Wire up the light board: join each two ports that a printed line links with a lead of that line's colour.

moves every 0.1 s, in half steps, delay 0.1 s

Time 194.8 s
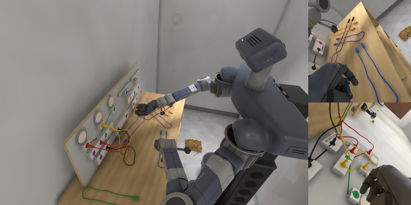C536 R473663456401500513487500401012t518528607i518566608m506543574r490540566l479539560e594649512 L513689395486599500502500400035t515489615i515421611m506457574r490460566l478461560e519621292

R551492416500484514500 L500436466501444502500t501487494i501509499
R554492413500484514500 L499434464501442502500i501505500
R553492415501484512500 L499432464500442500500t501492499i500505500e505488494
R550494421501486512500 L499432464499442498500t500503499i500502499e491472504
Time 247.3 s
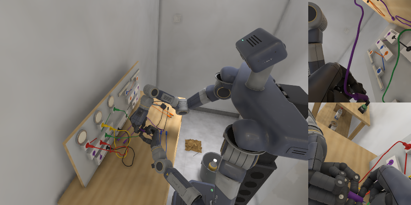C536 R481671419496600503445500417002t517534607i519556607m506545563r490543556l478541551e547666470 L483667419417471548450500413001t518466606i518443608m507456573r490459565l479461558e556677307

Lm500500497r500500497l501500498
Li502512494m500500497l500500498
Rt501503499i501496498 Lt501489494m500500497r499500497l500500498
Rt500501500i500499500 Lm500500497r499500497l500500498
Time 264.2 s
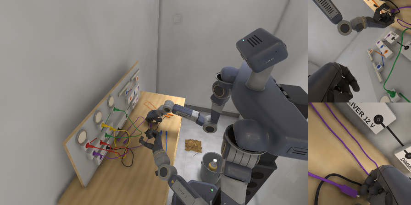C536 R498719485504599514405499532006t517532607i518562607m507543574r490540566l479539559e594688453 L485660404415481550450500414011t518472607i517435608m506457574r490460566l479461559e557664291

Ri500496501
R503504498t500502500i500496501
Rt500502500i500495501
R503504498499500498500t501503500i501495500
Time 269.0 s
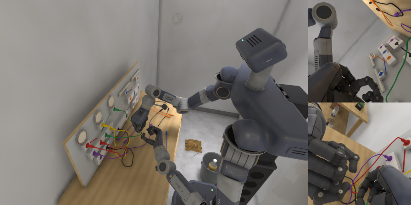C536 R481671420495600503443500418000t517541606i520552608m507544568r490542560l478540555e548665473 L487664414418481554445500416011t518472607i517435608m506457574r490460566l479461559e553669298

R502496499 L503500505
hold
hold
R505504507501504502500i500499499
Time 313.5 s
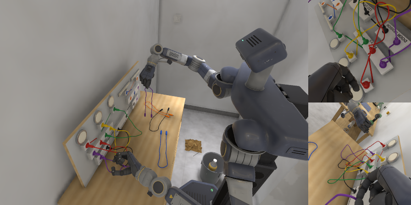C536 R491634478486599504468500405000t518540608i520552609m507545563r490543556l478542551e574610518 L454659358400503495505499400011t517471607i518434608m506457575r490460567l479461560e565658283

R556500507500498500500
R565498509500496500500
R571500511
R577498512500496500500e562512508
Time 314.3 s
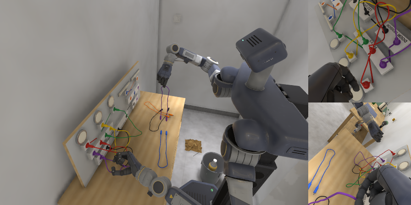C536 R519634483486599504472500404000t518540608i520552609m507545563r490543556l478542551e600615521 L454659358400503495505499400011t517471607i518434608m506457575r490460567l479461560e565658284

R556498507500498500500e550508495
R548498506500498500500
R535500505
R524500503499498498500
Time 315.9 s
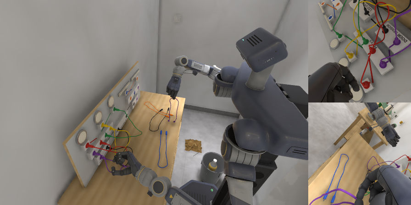C536 R531654471487599504474500403000t518540608i520552609m507545563r490543556l478542551e608628519 L454659358400503495505499400011t517471607i518434608m506457575r490460567l479461560e564658283

R488548433
R488550433
R488554433e464518498
R489558432
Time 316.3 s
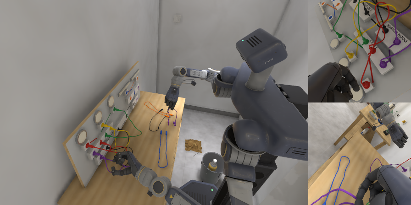C536 R527665457487599504474500403000t518540608i520552609m507545563r490543556l478542551e601633519 L454659358400503495505499400011t517471607i518434608m506457575r490460567l479461560e564658284

R490562434
R489566435
R487566436
R488566438501500502500e451530485
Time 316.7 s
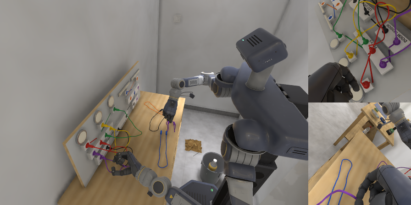C536 R524679442487599504474500403000t518540608i520552609m507545563r490543556l478542551e591640516 L454659358400503495505499400011t517471607i518434608m506457575r490460567l479461560e565658284

R492566442e454530483
R492564447e461536479
R492562450e468540476
R492562454e472538473
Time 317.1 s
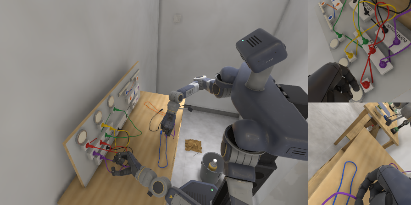C536 R522694430487599504474501403000t518540608i520552609m507545563r490543556l478542551e582648512 L454659358400503495505499400011t517471607i518434608m506457575r490460567l479461560e564658284

R495560457
R494560460
R493558461
R494554463
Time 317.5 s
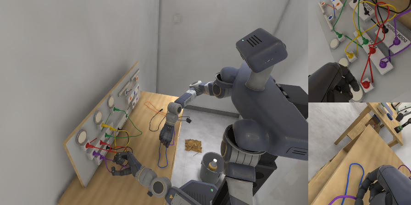C536 R520708421487599504474501403000t518540608i520552609m507545563r490543556l478542551e576656505 L454659358400503495505499400011t517471607i518434608m506457575r490460567l479461560e565658284

R496546469
R498536477
R499524484
R500514490
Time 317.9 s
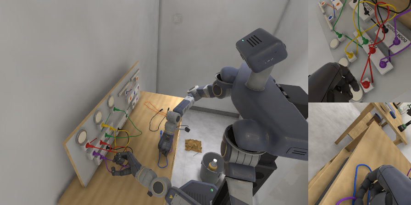C536 R519717414487599504474501403000t518540608i520552609m507545563r490543556l478542551e574661501 L454659358400503495505499400011t517471607i518434608m506457575r490460567l479461560e565658284

R501506494
hold
R502504499
hold
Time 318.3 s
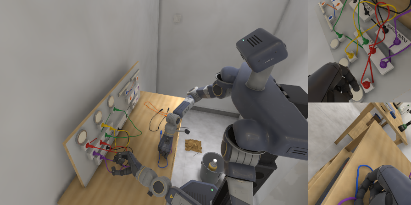C536 R519718413486599504474500403000t518539607i520552608m507545563r490543556l478542551e574661500 L454659358400503495505499400011t517471607i518434608m506457575r490460567l479461560e565658284

Rt501512493
R501502497t500506496i500496496m500499503r500499502l500499501
R499500496499500498500t499495499i498508499m500499506r500499504l501498505
R501500497t499487500i497516500m500498508r500499506l500499506
Rt500484501i498517500m500499505r500499505l501498507
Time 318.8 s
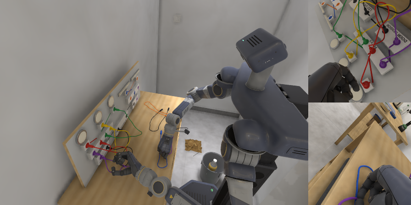C536 R518718413487599503474500403000t517538606i519555607m507544567r490542559l478540554e574661500 L454659358400503495505499400011t517471607i518434608m506457575r490460567l479461560e564658284

R503496501t500489501i499510500r500500502
R501494502t500494500m500501504r500500502
R501492502r500500502
R503490501t500503499i500496500r500499503
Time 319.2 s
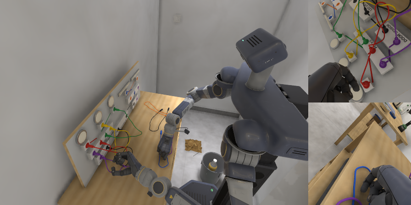C536 R518717413487599503474500403017t517524607i517569607m507543572r490541563l479539559e573661500 L454659358400503495505499400011t517471607i518434608m506457575r490460567l479461560e565658284

R503486501t500503499i500498500
R501480502t500503500i500498501
R503464501t500501500i500498500
R503450501t501505499i501495498m500500497r500500498l500501498
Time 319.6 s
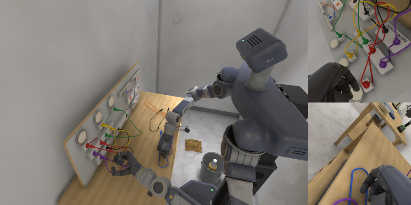C536 R518712413487599503474500403013t517527606i517566608m507544574r490540566l479539559e573660501 L454659358400503495505499400011t517471607i518434608m506457575r490460567l479461560e565658284

R502436499t500499500i500499500m499500500r500500501l500501500
R501430502t500503499i500496499m500500499r500500499l500500499
R503432501t500499501i500502501m500500502r500500501l500500501
R503440501
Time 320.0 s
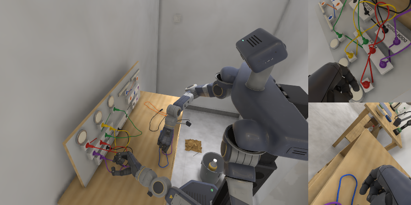C536 R518698413487599503474500403009t517529606i518563607m506544573r490540565l479539558e569656503 L454659358400503495505499400011t517471607i518434608m506457575r490460567l479461560e565658284

R503456501r500500501
R502474499e486484505
R502488499
hold
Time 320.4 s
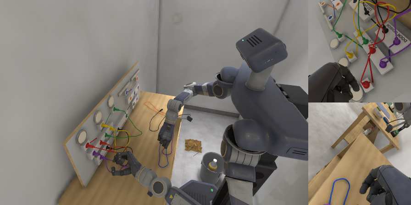C536 R518691413487599503474500403011t517528607i518565607m506544574r490540566l478539559e566652504 L454659358400503495505499400011t517471607i518434608m506457575r490460567l479461560e565658284

hold
R500492507500506500500 L508502509500504500500
R499484516500512500500 L515506519500506500500
R497474527501520502500 L524510532500510500500
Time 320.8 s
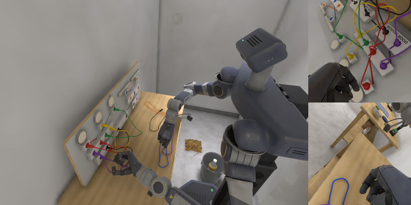C536 R518690414487599504470500405011t517528607i518565607m506544574r490540566l478539559e567652504 L455660360400503497503499400011t517471607i518434608m506457575r490460567l479461560e565658284

R495462538501530502500 L533514548500514500500
R491448550500540500500 L542522561500518500500
R488438557500548500500 L548524569500522500500
R487434562500554500500 L545522564500522500500
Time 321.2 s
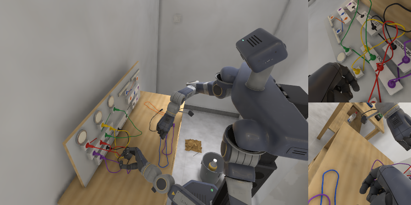C536 R516679425489599508444500417011t517528607i518565607m506544574r490540566l478539559e572650508 L463664372401503510490500401011t517471607i518434608m506457575r490460567l479461560e565660285

R487432565500556500500 L538520554500518500500
R487432565500554500500e500466517 L527514535502512499500
R487436562500550500500e494462516 L518508522502508499500
R489444551500544500500e489466512 L510504510
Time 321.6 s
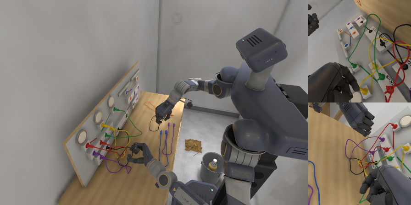C536 R512665439492599511416499446011t517528607i518565607m506544574r490540566l478539559e573644511 L469668382402503520480500402011t517471607i518434608m506457575r490460567l479461560e564661286

R493456539500534500500e489472508
R495470528502524499500
R497480517502516499500
R500490507
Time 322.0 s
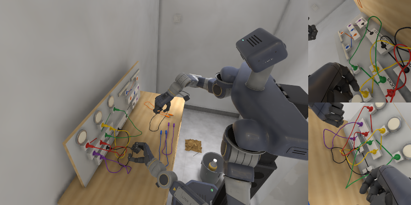C536 R511658445495599512407500463011t517528607i518565607m506544574r490540566l478539559e571640512 L470668382402504521479500402011t517471607i518434608m506457575r490460567l479461560e564661287

hold
hold
hold
B500500497
B500499488
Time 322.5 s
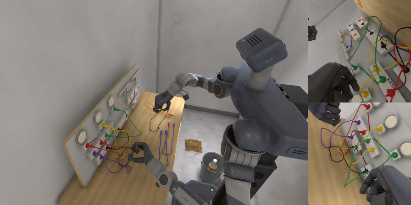C536 R511657446495599513407500464011t517528607i518565607m506544574r490540566l478539559e571639513 L470668382402504521479500402011t517471607i518434608m506457575r490460567l479461560e563661287

B499497475
B498496462
B498495450
B498494441
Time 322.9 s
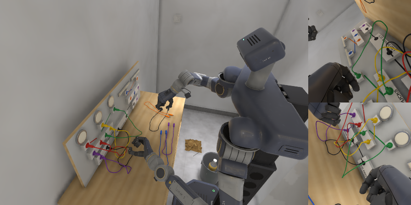C536 R518657457497599513403500475011t517528607i518565607m506544574r490540566l478539559e585639517 L470668398405504531469500405011t517471607i518434608m506457575r490460567l479461560e553661293

B497493434
B497493428
B497493425
B497493425
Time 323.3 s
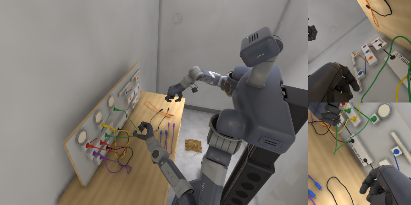C536 R537657476500599513400500496011t517528607i518565607m506544574r490540566l478539559e614639521 L477668429414504551449500414011t517471607i518434608m506457575r490460567l479461560e535661309

B496493427
B497493432
B497494439
B498495448
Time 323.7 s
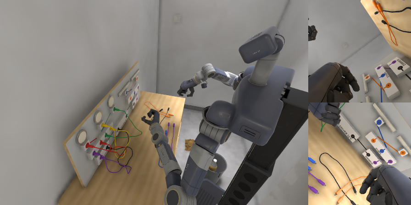C536 R558657491502599513401500517011t517528607i518565607m506544574r490540566l478539559e643639518 L490668457426504567433500426011t517471607i518434608m506457575r490460567l479461560e522661327

B498496458
B499497471
B500499484
hold
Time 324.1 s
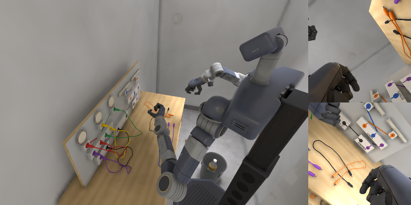C536 R569657496503599513403500526011t517528607i518565607m506544574r490540566l478539559e656639515 L498668469433504574426500433011t517471607i518434608m506457575r490460567l479461560e517661336

hold
hold
hold
hold
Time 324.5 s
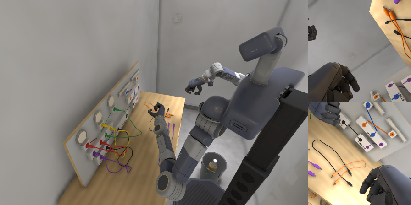C536 R568657496504599513403500526011t517528607i518565607m506544574r490540566l478539559e656639515 L497668469433504574426500433011t517471607i518434608m506457575r490460567l479461560e517661336

R500502500500506500500 L496490501501500502500
R494508502500512500500 L488480504505498504500
R488514504500520500500 L476468507507496507500
R482520505500530500500 L464454511508494509500
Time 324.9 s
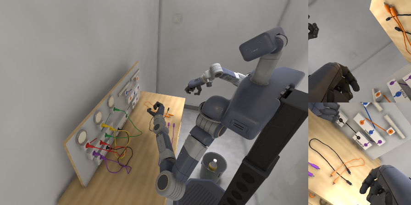C536 R567659497505599512406500534011t517528607i518565607m506544574r490540566l478539559e653639515 L494664470432500573427500432011t517471607i518434608m506457575r490460567l479461560e516661337

R476528507500542500500 L454440515511494512500
R471534508500550500500 L451432517515494514500
R468538510503554501500 L454436515514494512500
R468538510503554501500e424508499 L460446513511494512500
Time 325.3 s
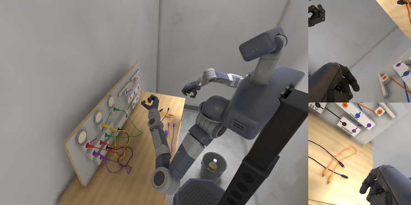C536 R561666499509599510424500565011t517528607i518565607m506544574r490540566l478539559e639641516 L484650473429487570430500429011t517471607i518434608m506457575r490460567l479461560e511661342

R468538510500556500500e425510494 L473460507508496509500
R469538512500556500500e425514486 L485474503506496505500
R468540510500556500500e428504487 L496486501
R468540510500556500500e431478495
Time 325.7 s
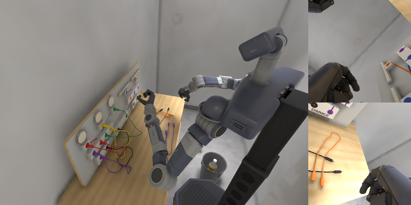C536 R554674501512599506452501588011t517528607i518565607m506544574r490540566l478539559e627643515 L479644475428481567432500427011t517471607i518434608m506457575r490460567l479461560e510661345

R469538512503556501500e430462497
R469538512503556501500e433458495
R469538512500556500500e433460488
R469538512498556501500e434464482
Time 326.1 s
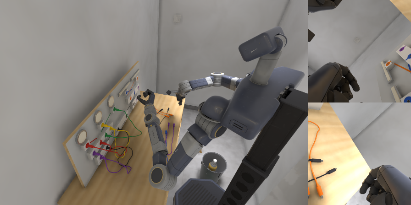C536 R547683503514599501493500600011t517528607i518565607m506544574r490540566l478539559e612637514 L479644474428481567432500427011t517471607i518434608m506457575r490460567l479461560e510662345

R472540512501554502500e439472479
R475542510501548502500e446484474
R480546509500538500500e460502474 L503498501
R486550507498528501500e470520475
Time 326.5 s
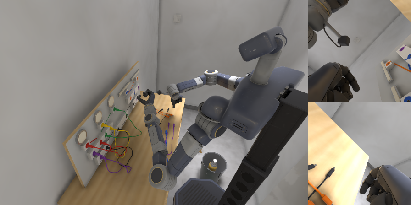C536 R540692505513599496531500595011t517528607i518565607m506544574r490540566l478539559e599631509 L479644474428481567432500427011t517471607i518434608m506457575r490460567l479461560e510662345

R493548505500518500500e484526480
R498540501501510502500e490522485
R502530499
R503520501
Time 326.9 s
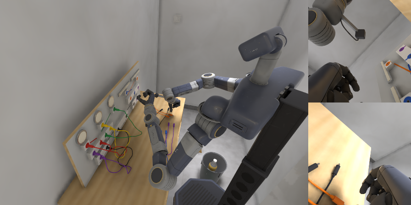C536 R538702506513599494542500591011t517528607i518565607m506544574r490540566l478539559e594635504 L479644475428481567432500427011t517471607i518434608m506457575r490460567l479461560e510662345

hold
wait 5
R503498501
hold
hold
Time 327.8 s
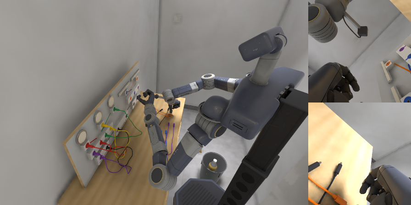C536 R538704506513599494542500591011t517528607i518565607m506544574r490540566l478539559e594636504 L479644475428481567432500427011t517471607i518434608m506457575r490460567l479461560e510662345

R508506497
R514516495
R518528495500502500500
R518534495
R512540496
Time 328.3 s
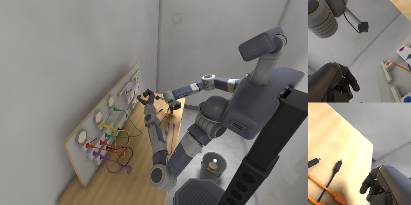C536 R541708506513599494543500590011t517528607i518565607m506544574r490540566l478539559e596640504 L479644475428481567432500427011t517471607i518434608m506457575r490460567l479461560e510662345

R506540498
R503536498e496512491
R502528499e494506492
R502518499
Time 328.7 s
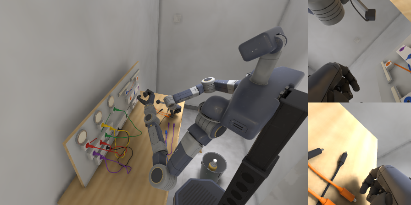C536 R542717505513599494543500590011t517528607i518565607m506544574r490540566l478539559e595643502 L479644475428481567432500427011t517471607i518434608m506457575r490460567l479461560e510662345

R502508499
R495504503
R487502506t500504500i500496501
R489502505t500505500i500496501
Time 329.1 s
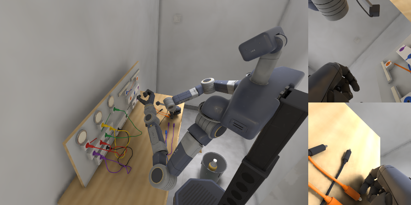C536 R541719506513599494543500590011t517528607i518565607m506544574r490540566l478539559e595643501 L479644474428481567432500427011t517471607i518434608m506457575r490460567l479461560e510662345

Ri500496501
Ri500496501
Rt500502500i500496501
Rt500502500i500496501
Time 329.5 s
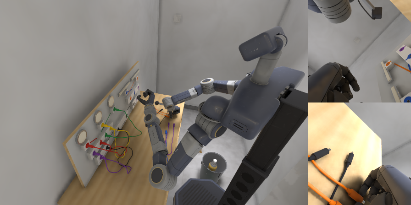C536 R540719507513599495543499590003t517533607i518560607m507544574r490540566l478539559e594643500 L479644475428481567432500427011t517471607i518434608m506457575r490460567l479461560e510662345

Rt500499500i500495501
Rt501502498i501497498m500500499r500500499
Rt501506496i501494496m500500497r500500497l501500498
Rt502511494i502492495
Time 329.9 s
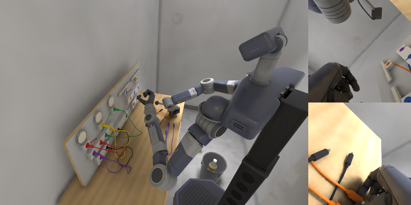C536 R540719507512599495543500590002t518533606i519557607m507544574r490540565l478539559e594643500 L479644475428481567432500427011t517471607i518434608m506457575r490460567l479461560e510662345

Rt501510495m500500497r500500497l501500497
Rt501510496i502492497m500500497r500500497
R502500499i501491497m500500497r500500497l500500498
Ri501491496m500500497r500500497l500500498
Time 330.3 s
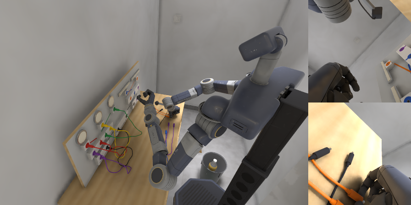C536 R540719506513599494543500590000t518535605i520557606m507544570r490540562l479539556e594643500 L479644474428481567432500427011t517471607i518434608m506457575r490460567l479461560e510662345

Rm500500497r500500497l500501498
hold
Rt501510495m500500497r500501498l500501498
R502494499
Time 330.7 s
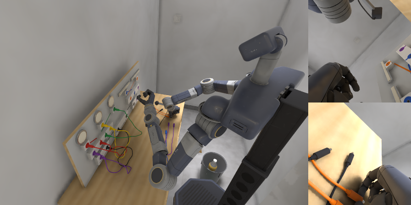C536 R540719506513599494543500590000t518535606i520557607m507544566r490540559l479540554e594643500 L479644474428481567432500427011t517471607i518434608m506457575r490460567l479461560e510662345

R502486499
R500474500500496500500m500501498r499501499l500501498
R500466500500490500500
R496458501500482500500
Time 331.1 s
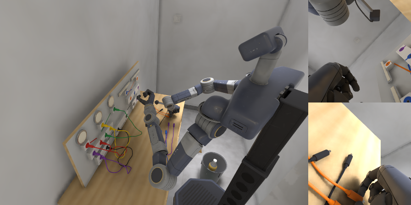C536 R539715506513599495541500591000t517535606i520557607m507545564r490541557l478541551e594641502 L479644475428481567432500427011t517471607i518434608m506457575r490460567l479461560e510662345

R490454500498474501500t502510495r500501499
R486458500499462503500e508466521
R481462501501454502500
R480466499501448502500t501506497i500494497r500501499
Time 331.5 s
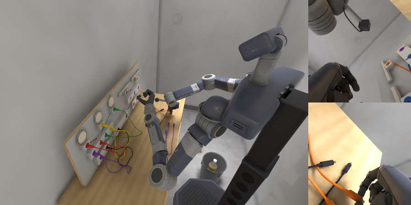C536 R537707507513599497523500597001t518535606i520557607m507545563r490542556l478542551e596636505 L479644474428481567432500427011t517471607i518434608m506457575r490460567l479461560e510662345

R478468500499446503500t501503498i500496498
R478470500499444503500e523468523
R478470500499444503500e526466523
R478470500499444503500i500496498e530472523
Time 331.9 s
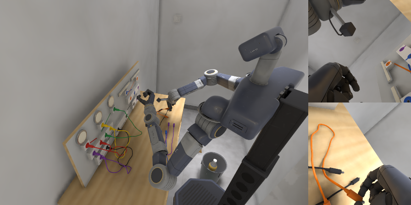C536 R531700507512599502483500598001t519534606i519557607m507545563r490543556l478542551e600630510 L479644475428481567432500427011t517471607i518434608m506457575r490460567l479461560e510662345

R478470503499444503500e535474522
R478468503499444503500e536474521
R478468500497444502500t500505498e531476517
R478470500497444502500t500504498e533478516
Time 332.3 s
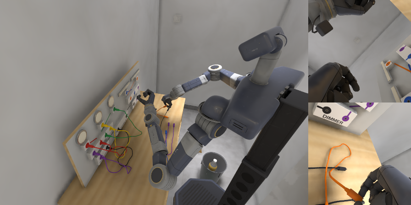C536 R525693507509599506439500579001t519534606i519557607m507545563r490543556l478542551e608622516 L479644475428481567432500427011t517471607i518434608m506457575r490460567l479461560e510662345

R478470500499444503500e532478514
R478470500499444503500t500505498
R480470502498444501500t500504498
R478468503497444502500t500505498 L511502505500502500500
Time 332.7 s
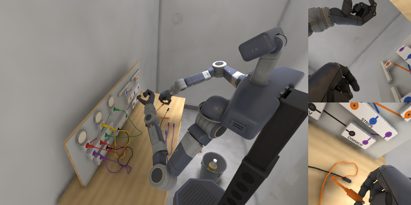C536 R520688508505600508414500552001t519534606i519557607m507545563r490543556l478542551e613619518 L479644475428481567432500427011t517471607i518434608m506457575r490460567l479461560e510662345

R477468502497444502500t500504498 L520510515500504500500
R478470503498444501500t500505498e503496501 L534520528500506500500
R480470502498444501500t500506497i501495497e496504498 L546528538501508502500e510528535
R478470500498442501500t500505498i501496498e488516496 L563538551501512502500e509536545
